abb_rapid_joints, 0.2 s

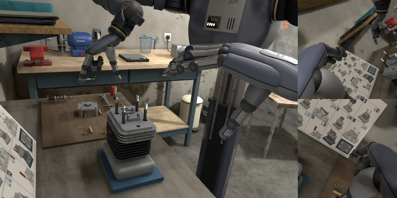R joints 97 53 -112 131 44 -80 114, 478 -195 1083, 6 12 -99, 91 -42 1, 70, tips 15 -11 123, 15 105 124, 6 44 74, -10 40 67, -21 39 60. L joints 52 36 -27 64 120 -87 -74, 594 196 1166, 3 -65 -76, -4 76 -65, 96, tips 15 12 123, 21 -106 124, 4 -107 125, -13 -107 121, -28 -103 103. Torso joints 838. Base. Camera 895 335 1286, -72 -58 -36, -65 76 7
T_ROB_R: MoveAbsJ [96.9,52.7,-111.6,130.7,44.0,-80.3,114.0], vmax, fine, tool0;
T_ROB_R: g_MoveTo 69.7;
T_ROB_R: Set_thumb [15.2,-10.7,123.4];
T_ROB_R: Set_index [15.2,104.6,123.7];
T_ROB_R: Set_middle [6.0,43.6,74.2];
T_ROB_R: Set_ring [-9.6,39.8,66.6];
T_ROB_R: Set_little [-21.1,38.6,59.9];
T_ROB_L: MoveAbsJ [51.5,35.6,-26.6,63.7,120.2,-86.8,-74.0], vmax, fine, tool0;
T_ROB_L: g_MoveTo 96.0;
T_ROB_L: Set_thumb [15.3,12.4,122.9];
T_ROB_L: Set_index [21.3,-105.8,124.2];
T_ROB_L: Set_middle [4.4,-106.6,125.0];
T_ROB_L: Set_ring [-12.6,-106.9,121.5];
T_ROB_L: Set_little [-27.9,-103.0,103.0];
Set_torso [837.6];
Set_base [0.0,0.0,0.0];

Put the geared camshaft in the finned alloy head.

T_ROB_R: MoveAbsJ [97.3,62.2,-114.4,131.3,41.2,-75.1,107.3], vmax, fine, tool0;
T_ROB_R: g_MoveTo 68.9;
T_ROB_R: Set_thumb [15.2,-11.4,123.5];
T_ROB_R: Set_index [15.2,103.6,124.7];
T_ROB_R: Set_middle [5.9,43.8,73.9];
T_ROB_R: Set_ring [-9.8,39.8,67.2];
T_ROB_R: Set_little [-20.0,38.6,60.6];
T_ROB_L: MoveAbsJ [51.7,35.6,-26.6,63.8,120.2,-86.8,-73.7], vmax, fine, tool0;
T_ROB_L: Set_thumb [15.8,11.6,123.5];
T_ROB_L: Set_index [21.3,-106.0,124.3];
T_ROB_L: Set_middle [3.9,-106.0,125.4];
T_ROB_L: Set_little [-28.1,-104.7,102.5];
Set_torso [835.3];
